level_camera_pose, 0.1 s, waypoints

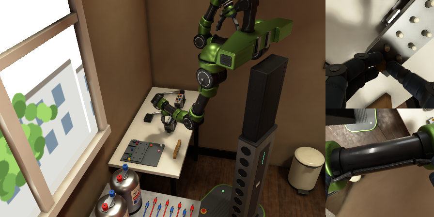R 372 635 1705, 0 100 0, -71 0 71, 126, tips 0 -75 146, 12 74 147, -12 74 147. L -31 1307 1653, -3 100 -1, 93 3 36, 6, tips 0 17 145, 12 -4 146, -12 -8 147. Base. Camera 2261, -3 58 82, 100 5 0
R593659676500600500429500571126t500500500i500500500m500500500 L492827663497600499593503536006t500500500i500500500m500500500 B500500500

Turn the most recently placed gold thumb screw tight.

L492826663499600498553503585010t500502500m500499500
